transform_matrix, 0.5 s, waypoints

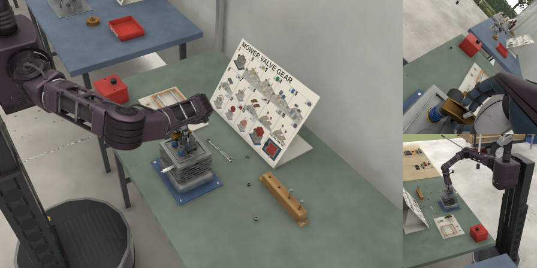R 428 -282 186, 3 2 -100, 0 100 2, 26, tips 13 20 105, 20 58 106, 5 58 105, -8 34 52, -18 33 47. Base. Camera 7 -1100 1080, 37 61 -70, 86 -51 1
matrix: -1.000 0.005 0.026 0.428 0.005 1.000 0.016 -0.282 -0.026 0.016 -1.000 0.186; gripper: 0.026; thumb: 0.013 0.020 0.105; index: 0.020 0.058 0.106; middle: 0.005 0.058 0.105; ring: -0.008 0.034 0.052; little: -0.018 0.033 0.047
base: 0.000 0.000 0.000

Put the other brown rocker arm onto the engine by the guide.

matrix: -1.000 0.001 0.025 0.427 0.002 1.000 0.021 -0.283 -0.025 0.021 -0.999 0.211; middle: 0.005 0.059 0.105; ring: -0.008 0.034 0.055; little: -0.018 0.033 0.049
